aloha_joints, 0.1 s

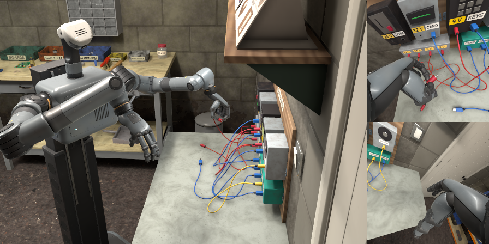R joints 80 59 -49 113 -113 95 -114, 502 -49 341, 0 0 -100, 100 0 0, 96, tips 17 -13 122, 29 106 123, 6 107 125, -18 107 121. L joints -33 56 38 128 57 -88 71, 372 528 187, 8 -37 -92, -47 -83 29, 0, tips 27 -33 107, 25 -56 109, 6 -44 65, -13 -41 58. Torso joints 705. Base. Camera 1384 -763 1002, -62 64 -45, 73 68 -3
[-0.582, 0.978, 0.666, 2.233, 0.987, -1.533, 1.246, 0.00, 0.027, -0.033, 0.107, 0.025, -0.056, 0.109, 0.006, -0.044, 0.065, -0.013, -0.041, 0.058, 1.393, 1.022, -0.848, 1.967, -1.968, 1.660, -1.993, 1.00, 0.017, -0.013, 0.122, 0.029, 0.106, 0.123, 0.006, 0.107, 0.125, -0.018, 0.107, 0.121, 0.705, 0.000, 0.000, 0.000]

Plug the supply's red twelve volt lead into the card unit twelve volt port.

[-0.543, 1.028, 0.598, 2.217, 0.843, -1.616, 1.575, 0.00, 0.028, -0.051, 0.098, 0.024, -0.038, 0.097, 0.006, -0.044, 0.064, -0.013, -0.041, 0.057, 1.393, 1.022, -0.848, 1.966, -1.968, 1.659, -1.994, 1.00, 0.017, -0.013, 0.122, 0.029, 0.106, 0.124, 0.006, 0.107, 0.125, -0.018, 0.107, 0.121, 0.705, 0.000, 0.000, 0.000]
